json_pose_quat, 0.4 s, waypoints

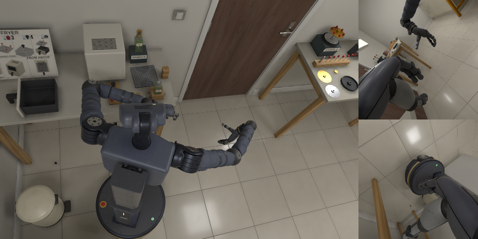R 496 -462 828, 31 78 -54, -71 -19 -68, 96, tips 15 -12 123, 21 106 124, 4 106 125, -13 107 122, -28 104 102. L 432 -92 927, 23 -28 -93, -13 94 -32, 31, tips 15 -24 124, 24 -69 125, 6 -70 125, -10 -40 66, -21 -39 60. Base. Camera -372 -77 2351, 49 -4 -87, 24 -95 18
{"right": {"position": [0.496, -0.462, 0.828], "rotation": [0.476, -0.769, 0.422, 0.060], "gripper": 0.096, "thumb": [0.015, -0.012, 0.123], "index": [0.021, 0.106, 0.124], "middle": [0.004, 0.106, 0.125], "ring": [-0.013, 0.107, 0.122], "little": [-0.028, 0.104, 0.102]}, "left": {"position": [0.432, -0.092, 0.927], "rotation": [0.106, -0.084, 0.979, -0.155], "gripper": 0.031, "thumb": [0.015, -0.024, 0.124], "index": [0.024, -0.069, 0.125], "middle": [0.006, -0.070, 0.125], "ring": [-0.010, -0.040, 0.066], "little": [-0.021, -0.039, 0.060]}, "base": [0.000, 0.000, 0.000]}

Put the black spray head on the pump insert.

{"left": {"position": [0.400, -0.013, 0.875], "rotation": [0.107, -0.230, 0.961, -0.107], "ring": [-0.010, -0.041, 0.066]}}
